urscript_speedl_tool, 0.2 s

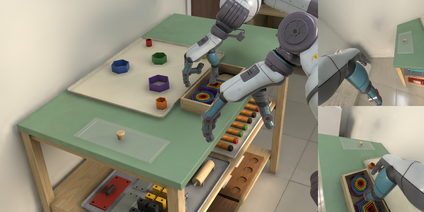R 97 750 1303, 0 100 -1, -99 0 -14, 43, tips 22 15 153, 21 103 155, 9 54 93. L 147 586 798, 0 100 0, 99 0 13, 119, tips 22 14 152, 30 -130 154, 6 -130 154. Base. Camera 843, -3 54 84, 100 6 0

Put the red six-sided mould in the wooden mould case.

speedl(in_tool([-0.223, 0.049, -0.017, -0.01, -0.01, -0.04]), a=5) # right
rq_move(192) # right
set_thumb([0.001, 0.030, 0.000]) # right
set_index([0.003, -0.035, 0.000]) # right
set_middle([0.000, 0.000, 0.000]) # right
speedl(in_tool([0.000, 0.000, 0.000, 0.00, 0.00, 0.00]), a=5) # left
rq_move(0) # left
set_thumb([0.000, 0.000, 0.000]) # left
set_index([0.000, 0.000, 0.000]) # left
set_middle([0.000, 0.000, 0.000]) # left
set_base([0.000, 0.000, 0.00])
